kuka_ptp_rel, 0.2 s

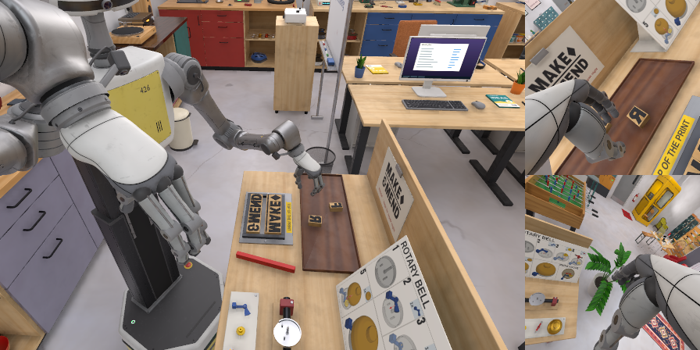R joints 80 75 -32 94 -100 99 -146, 596 -314 1484, 0 0 -100, 100 0 0, 104, tips 9 -10 133, 25 112 135, 7 113 135, -11 113 131. L joints -1 30 -6 124 17 -81 23, 513 372 993, 0 1 -100, -100 -4 0, 41, tips 14 -21 134, 26 -79 136, 7 -79 135, -11 -44 71. Torso joints 913. Base. Camera 852 -476 1776, -42 66 -62, 84 54 0

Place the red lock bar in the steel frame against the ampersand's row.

L: PTP_REL {A1 0.72, A2 0.92, A3 -4.66, A4 0.54, A5 4.14, A6 2.98, A7 -6.17}
L: GRIP(40.2)
